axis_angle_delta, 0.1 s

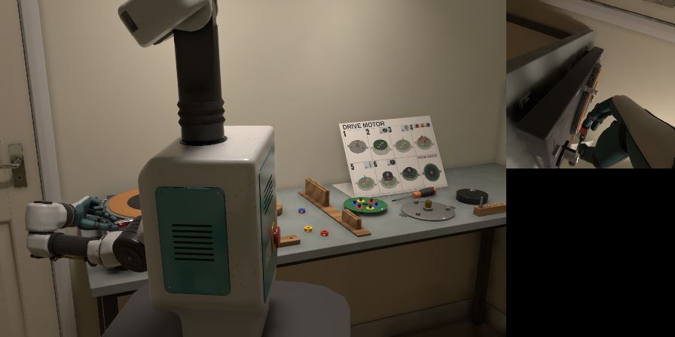R 429 -576 136, -79 -48 -39, 52 -85 0, 28, tips 15 25 124, 24 67 126, 6 69 125, -10 40 66, -21 39 60. Base. Camera -192 735 716, 16 -94 -29, -99 -17 -1

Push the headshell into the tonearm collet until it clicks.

position: 0.3 0.1 0.0; rotation: -0.24 0.51 -0.83 1.8; gripper: 3.0; thumb: 0.0 0.0 0.0; index: -0.1 0.4 0.1; middle: 0.0 0.0 0.0; ring: 0.0 0.0 0.0; little: 0.0 0.0 0.0
base: 0.0 0.0 -0.1
